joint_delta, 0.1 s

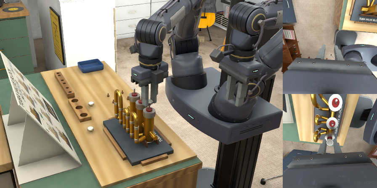R joints -68 59 -41 62 19 81 112, 422 171 1048, 0 1 -100, -97 -23 0, 23. L joints -27 -20 -31 106 -30 91 -3, 267 378 1124, -1 0 -100, 0 -100 0, 29. Torso joints 513. Base. Camera 856 996 1583, -39 -79 -48, -90 44 1

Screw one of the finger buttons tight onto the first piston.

R500499501500499501496515
